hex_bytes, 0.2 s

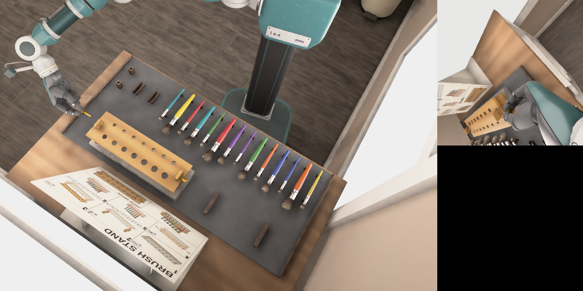R -382 971 505, 83 11 -55, -29 92 -27, 3, tips 15 37 124, 23 51 124, 6 59 126, -10 43 56, -22 42 51. Base. Camera 1083, 5 92 38, 100 -6 0

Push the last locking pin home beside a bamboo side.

7F684F86A864840807FFF800800800800800800800800800800800800800800800800800800
